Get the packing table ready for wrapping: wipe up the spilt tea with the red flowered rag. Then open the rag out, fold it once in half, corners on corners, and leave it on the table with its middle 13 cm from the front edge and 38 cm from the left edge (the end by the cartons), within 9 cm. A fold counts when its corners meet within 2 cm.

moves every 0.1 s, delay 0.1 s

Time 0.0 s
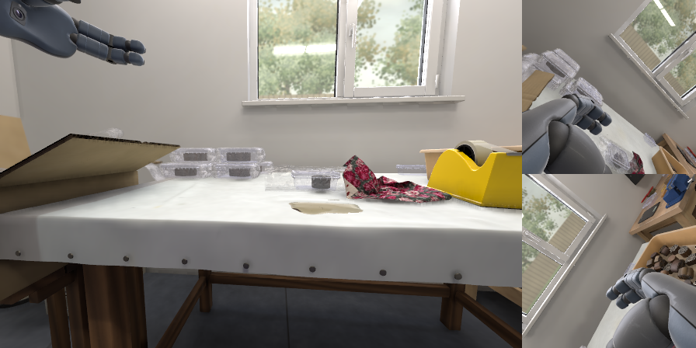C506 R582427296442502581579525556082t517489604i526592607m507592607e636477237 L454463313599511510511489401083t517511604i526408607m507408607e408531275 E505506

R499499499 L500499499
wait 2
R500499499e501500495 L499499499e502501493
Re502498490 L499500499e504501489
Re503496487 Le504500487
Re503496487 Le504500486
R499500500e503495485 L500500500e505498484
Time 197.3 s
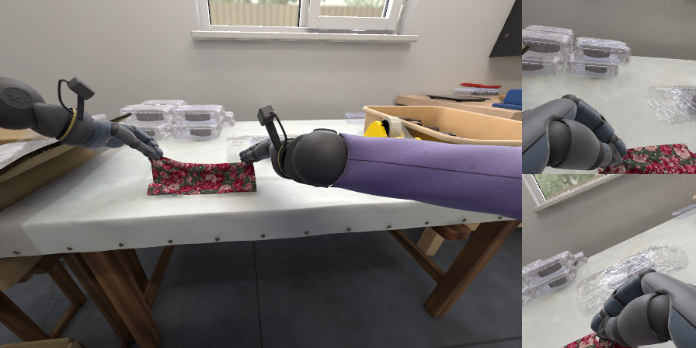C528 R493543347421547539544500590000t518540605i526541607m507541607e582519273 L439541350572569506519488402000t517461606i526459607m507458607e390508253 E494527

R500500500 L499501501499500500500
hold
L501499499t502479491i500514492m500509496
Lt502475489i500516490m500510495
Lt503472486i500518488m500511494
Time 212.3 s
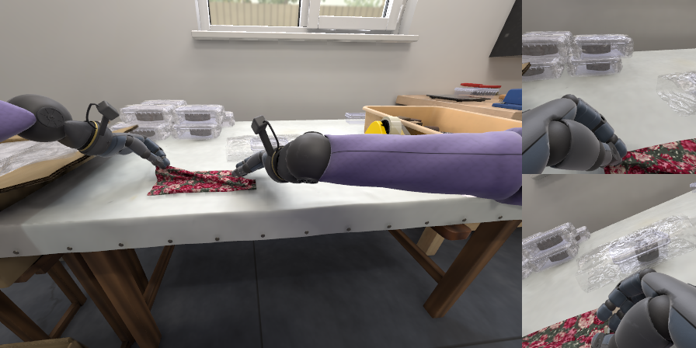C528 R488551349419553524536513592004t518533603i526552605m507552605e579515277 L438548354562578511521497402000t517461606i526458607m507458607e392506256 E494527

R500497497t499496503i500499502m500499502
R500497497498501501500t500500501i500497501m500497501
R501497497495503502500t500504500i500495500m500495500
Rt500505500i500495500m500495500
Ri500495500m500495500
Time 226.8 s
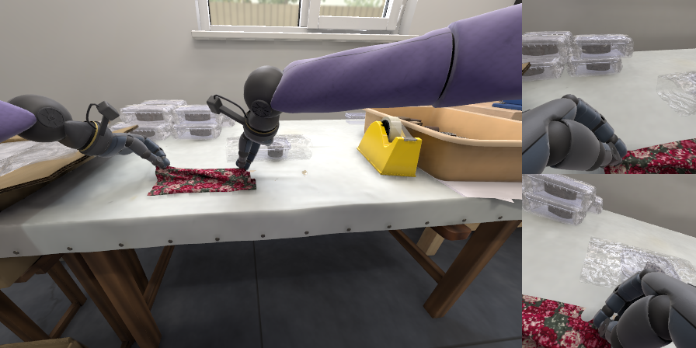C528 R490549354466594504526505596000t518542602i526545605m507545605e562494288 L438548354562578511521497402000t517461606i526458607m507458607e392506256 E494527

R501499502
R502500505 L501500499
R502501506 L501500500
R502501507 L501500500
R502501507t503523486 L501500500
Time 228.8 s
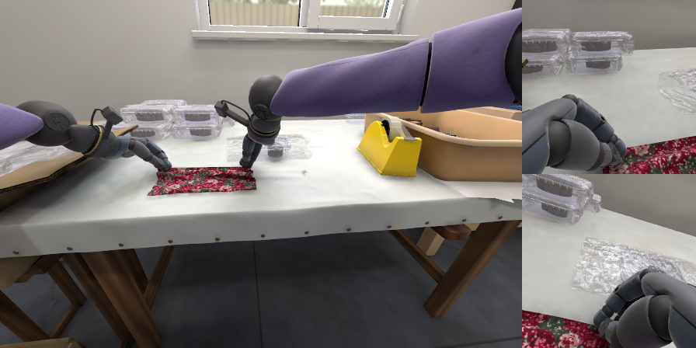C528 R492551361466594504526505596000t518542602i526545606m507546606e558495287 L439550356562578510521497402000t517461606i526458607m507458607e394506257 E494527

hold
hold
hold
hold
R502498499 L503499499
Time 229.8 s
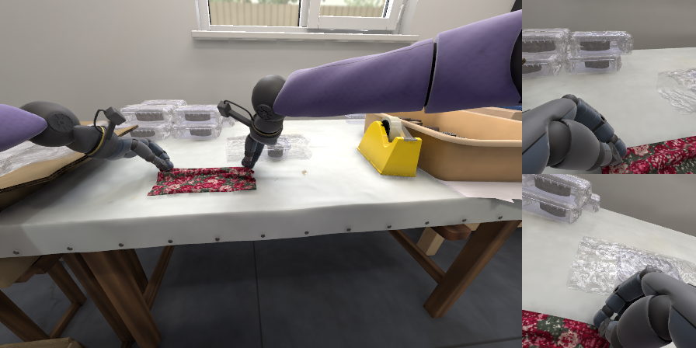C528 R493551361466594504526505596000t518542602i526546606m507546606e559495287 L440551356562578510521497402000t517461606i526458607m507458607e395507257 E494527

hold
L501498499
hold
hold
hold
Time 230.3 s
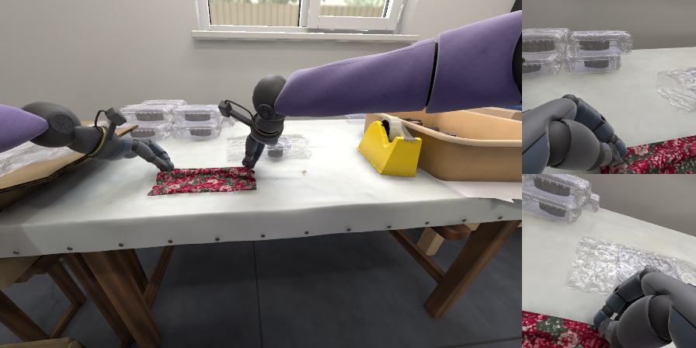C528 R493551361466594504526505596000t518542602i526546606m507546606e559495287 L440551356562578510521497402000t517461606i526458607m507458607e395507257 E494527

hold
L501497498
hold
hold
hold
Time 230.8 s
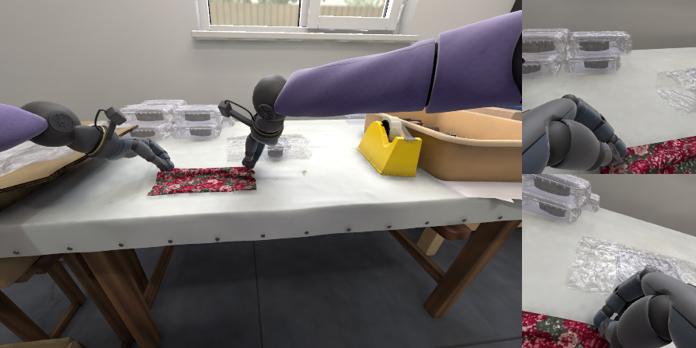C528 R493551361466594504526505596000t518542602i526546606m507546606e559495287 L440551356562578510521497402000t517461606i526458607m507458607e395507257 E494527

R501498499t503519489i500483490m500492496 L501498499t501486494i500510494m500505497
R501498500t501504498i500495496m500501499 L501498500t500499498i500499497m500495499
R502498501t499485502i500509500m500510500 L501498501t500510500i500485500m500487500
R502498501t499479503i500514501m500513501 L500498502t500515500i500482500m500484501
R502498502 L500498502t499521500m500487500
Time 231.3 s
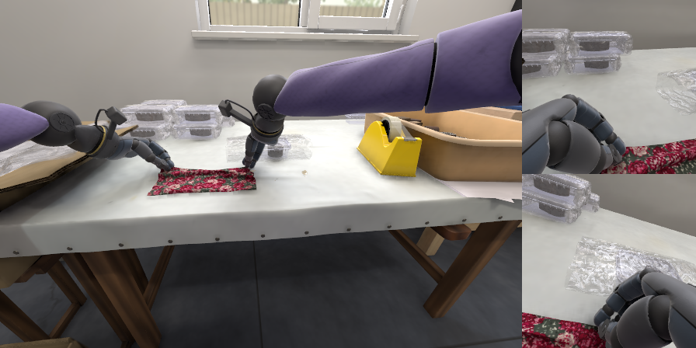C528 R493551362466594504526506596000t517536603i526550605m507550605e559495287 L440551356562578510521497402000t518463605i526451607m507451607e396507258 E494527

R501498502m500507501 L501498501t499515500m500491500
R501498501 L501498501t499507500i500497499m500497499
R502497501 L500498501
R502497502 L500498501
R502498501 L500498501
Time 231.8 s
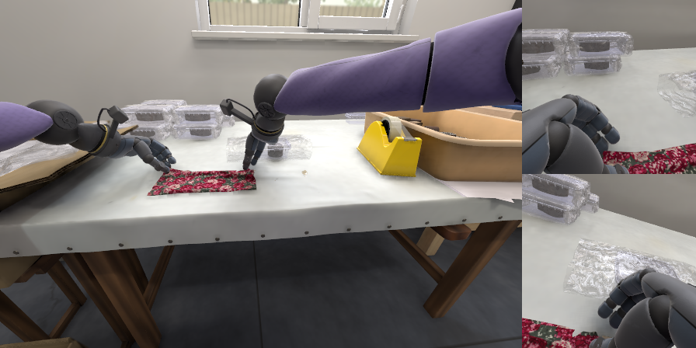C528 R494551364466594504526505596023t517521605i526560607m507560607e558495287 L440550358562578510521497402025t516480606i526440606m507440606e397506259 E494527

R501498500 L500497501
R501496500t500499500 L501495501
R501492500 L501492500
R501488499t500498500i500502500m500502500 L501489499t500501500i500499500m500499500
R501484498e500490502 L502485499
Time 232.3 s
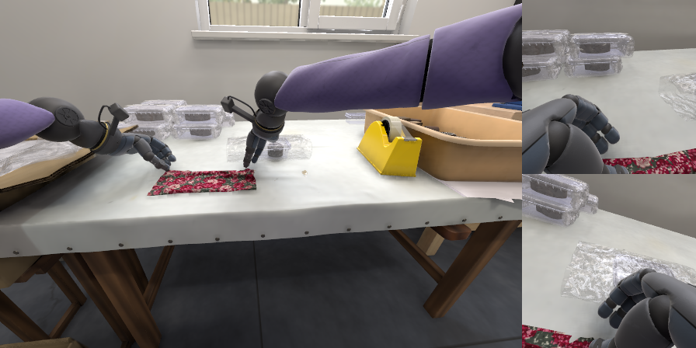C528 R494549365466594504526506596024t517520605i526560607m507560607e558494288 L439549359562578510521497402025t516480606i526440606m507440606e397505259 E494527

R502480498t500498500i500502500m500502500e502488503 L503482499t500502500i500498500m500498500
R503478498 L502480499
R502480498t500498500i500501500m500501500 L502482499t500502500i500498500m500498500
R501483498 L502484499
R501487498 L501487499
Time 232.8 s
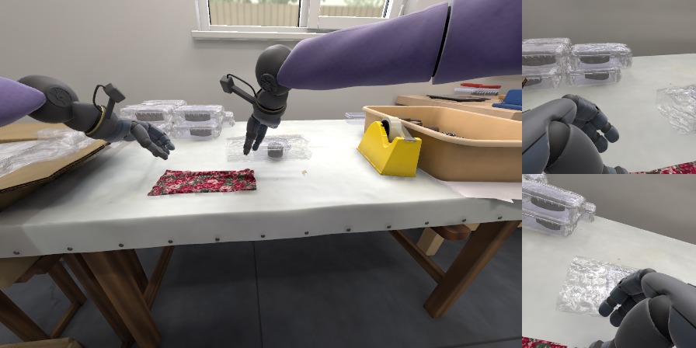C528 R494539364466594504526506596029t517518605i526562607m507562607e560488289 L440540359562578510521497402029t516482606i526437606m507437606e395502260 E494527

R501492499 L501492498
hold
hold
hold
R501499497501498499500
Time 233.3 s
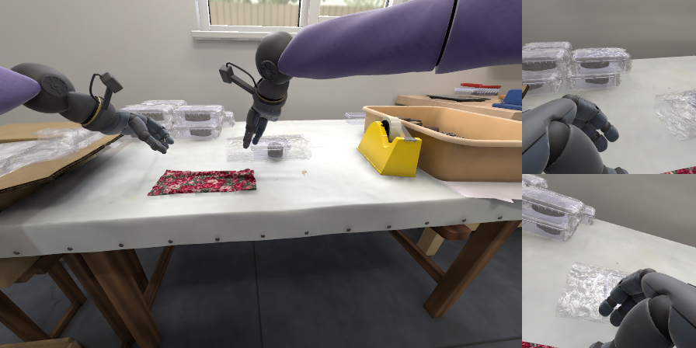C528 R494537364466594504526506596030t516517605i526563607m507563607e561488289 L440538359562578510521497402030t516482605i526437606m507437606e395501260 E494527

R502499496502495499500i500501500m500501500
R503500495504491499500
R504500494505487498500
R504500493506485497500
R504500492506485497500
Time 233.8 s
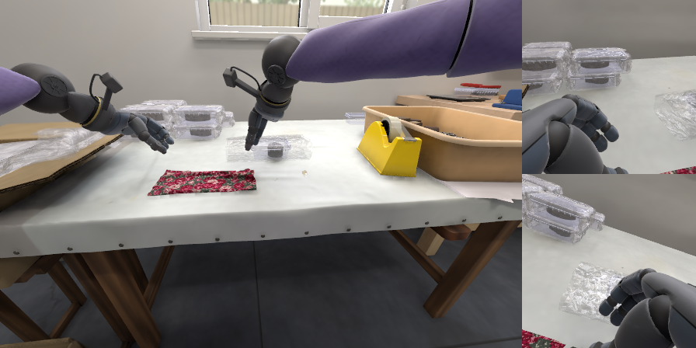C528 R495538363468595504511499599031t516517605i526564607m507564607e567489289 L440538359562578510521497402030t516482605i526437606m507437606e395501260 E494527

R504500492506485497500
R504500493507485498500t500499500e513499499
R504500493507484498500
R504500493506484497500i500501500m500501500
R504500492506485497500
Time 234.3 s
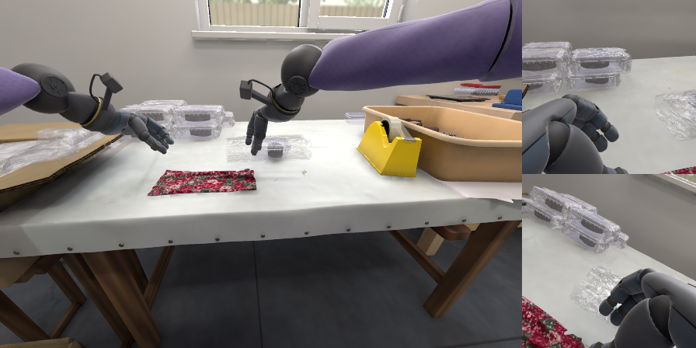C528 R497539359472596507481487597031t516517605i526564607m507564607e575488288 L440538359562578510521497402030t516482605i526437606m507437606e395501260 E494527

R503500492506485498500
R504501492507484498500
R504501493507484497500
R504500493506485497500
R503500492506485497500
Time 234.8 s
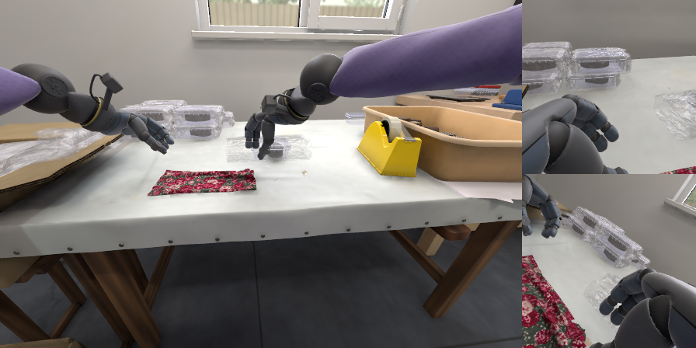C528 R499540356475596511453478585032t516516605i526564607m507564607e581488287 L440538359562578510521497402030t516482605i526437606m507437606e395501260 E494527

R503502492506484497500
R502504492506484497500
R501505494507485497500e499497501
R500506494507485497500
R498507495507484498500
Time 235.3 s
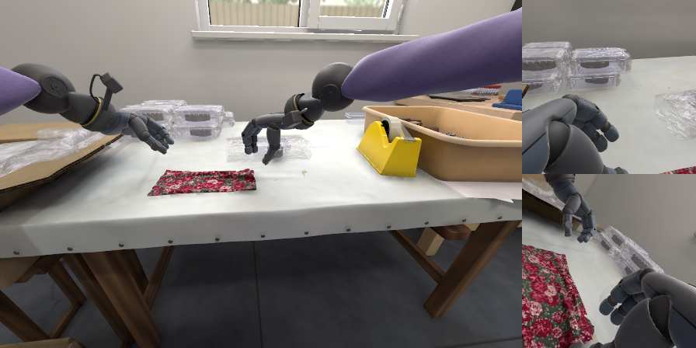C528 R500542353477596515429473565032t516516605i526564607m507564607e582486287 L440538359562578510521497402030t516482605i526437606m507437606e395502260 E494527

R498508494506484498500
R498507494506485497500
R499506494506486497500
R499505496505490498500
R499503497503493499500
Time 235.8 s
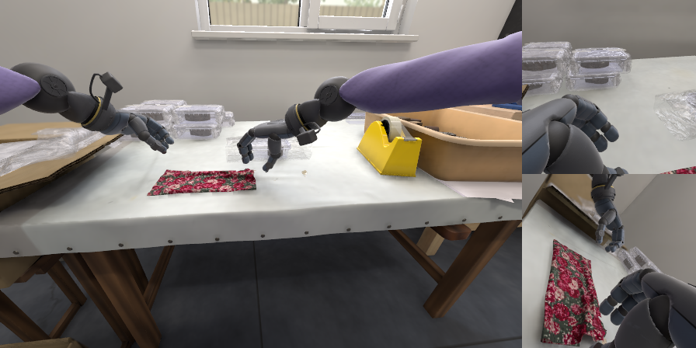C528 R499547351477595518413471541032t516516605i526564607m507564607e581494286 L440538359562578510521497402030t516482605i526437606m507437606e395501260 E494527

hold
R501499498501499500500
R501498498
hold
hold
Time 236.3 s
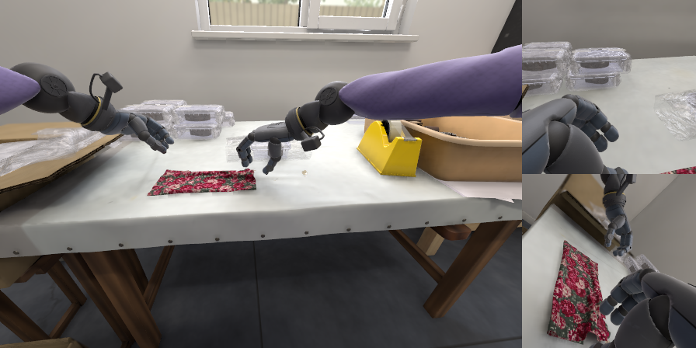C528 R499548351476595519412471536032t516516605i526564607m507564607e581496285 L440538359562578510521497402030t516482605i526437606m507437606e395501260 E494527

R499500499
R498503500
R497506499
R496507499
R495505500
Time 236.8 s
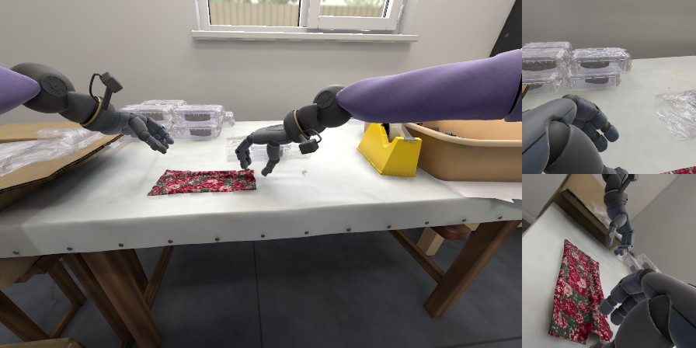C528 R498550351476595519412471536032t516516605i526564607m507564607e579498285 L440538359562578510521497402030t516482605i526437606m507437606e395501260 E494527

R494503501
R496501500
R497499499
R498498499
hold
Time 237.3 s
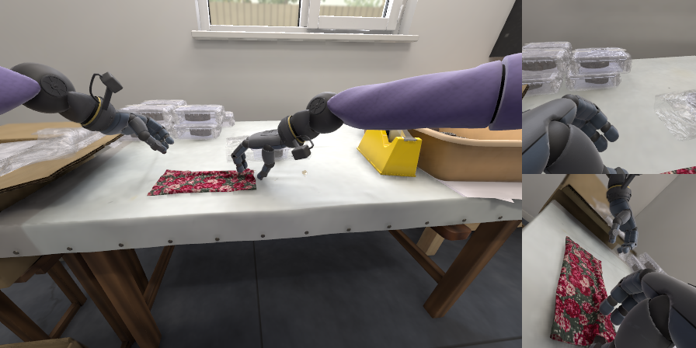C528 R495552352476595519411471536032t516516605i526564607m507564607e575499285 L440538359562578510521497402030t516482605i526437606m507437606e395501260 E494527

hold
hold
R501500498
R501501498t500505501i500494500m500494500
R501501499
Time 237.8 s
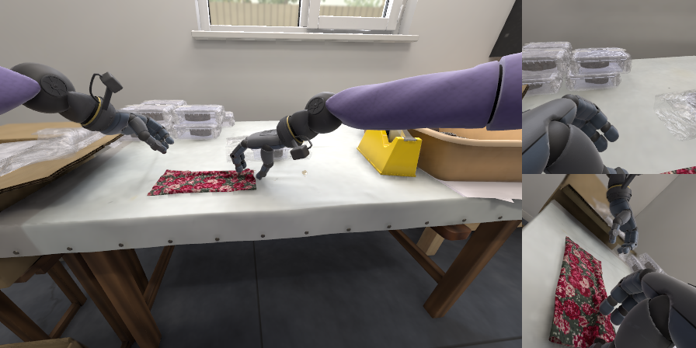C528 R495552352476595519411471536032t516517605i526564607m507564607e575499285 L440538359562578510521497402030t516482605i526437606m507437606e395501260 E494527

Rt500505500i500494500m500494500
Rt500506500i500494500m500494500
Ri500494500m500494500
Rt500505500i500494500m500494500
Rt500506500i500494500m500494500
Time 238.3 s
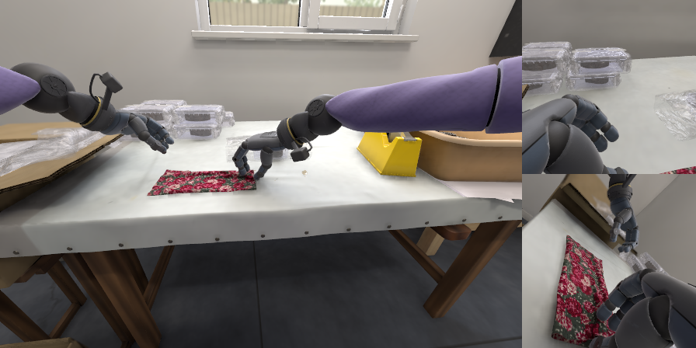C528 R495553352476595519411471536014t517524606i526554607m507554607e575500285 L440538359562578510521497402030t516482605i526437606m507437606e395501260 E494527

Rt500506500i500494500m500494500
Rt500506500i500494500m500494500
Rt500506500i500494500m500494500
Rt500506500i500494500m500494500
Rt500507500i500494500m500494500
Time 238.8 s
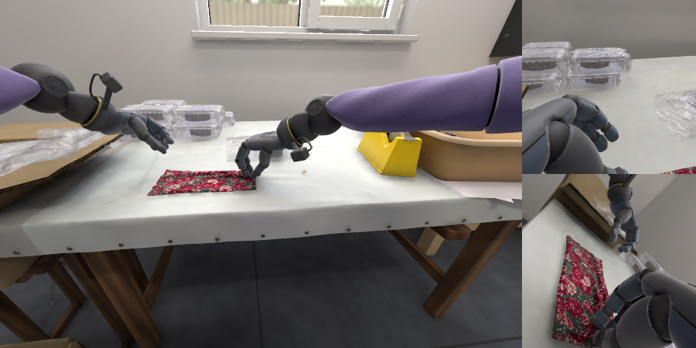C528 R495553352476595519411471536000t517533606i526545607m507545607e575500285 L440538359562578510521497402030t516482605i526437606m507437606e395501260 E494527

Rt500506499
Rt501509497i500494497m500496498
Rt502524491i500485491m500490495
Rt504535483i500478485m500486492
Rt505537480i500477484m500486492
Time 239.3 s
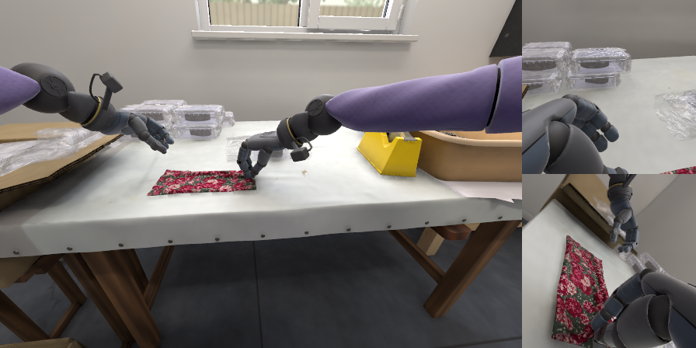C528 R495553352476595519411471536000t517537606i526541607m507541607e575500285 L440538359562578510521497402030t516482605i526437606m507437606e395501260 E494527

R500499498
hold
R500500499
hold
hold
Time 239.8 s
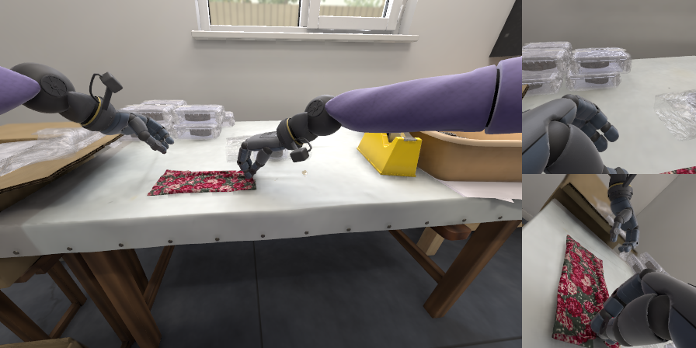C528 R495553353476595519412471536000t517540606i526541607m507541607e575500285 L440538359562578510521497402030t516482605i526437606m507437606e395501260 E494527

hold
hold
R500498498
hold
hold
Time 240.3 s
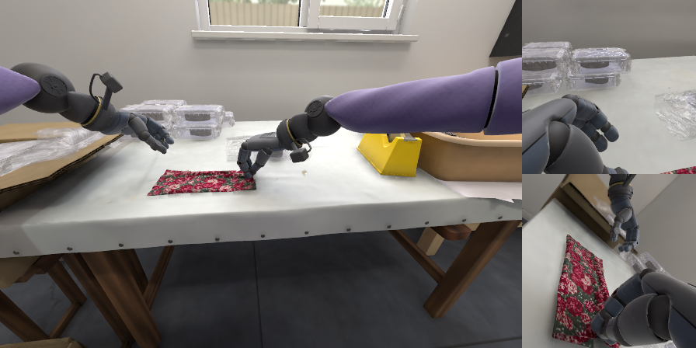C528 R495553353476595519411471536000t517540606i526541607m507541607e575500285 L440538359562578510521497402030t516482605i526437606m507437606e395501260 E494527

hold
hold
hold
R500497498501501499500
R500495498503501499500
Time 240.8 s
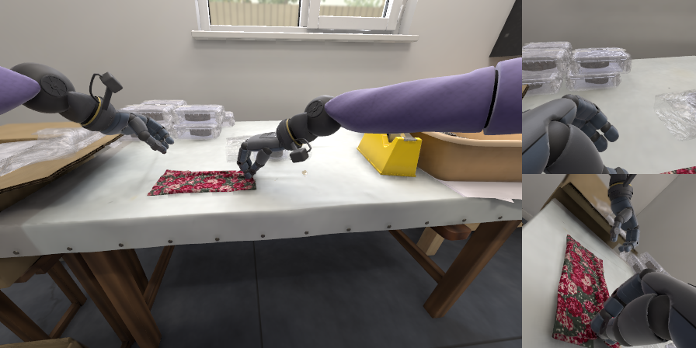C528 R495553352477595519411471536000t517540606i526541607m507541607e575499285 L440538359562578510521497402030t516482605i526437606m507437606e395501260 E494527

R501492499505502498500
R501492498506502497500e503484504
R501491499507502497500
R501491498507502497500
R500493497505502498500
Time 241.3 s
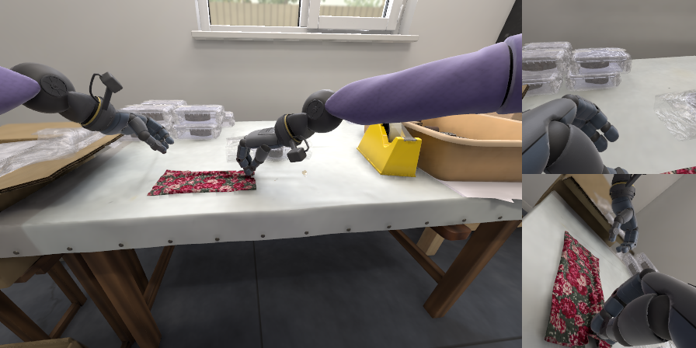C528 R495550353482594530411471536000t517540606i526541607m507541607e577491287 L440538359562578510521497402030t516482605i526437606m507437606e395501260 E494527

R500494497504501499500
hold
hold
Rt500497500i500503500m500503500
Rt501496499i500504500m500504500
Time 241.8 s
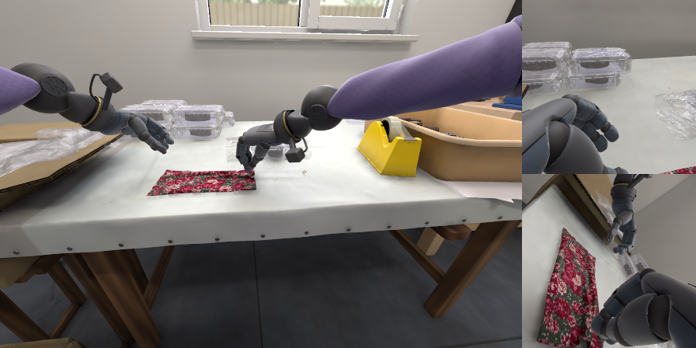C528 R495548353484592535411471536000t517540606i526541607m507541607e578489288 L440538359562578510521497402030t516482605i526437606m507437606e395501260 E494527

Rt501497499
Rt501500499
R500499496t501503499i500499500m500499500
Rt501504499i500498500
hold
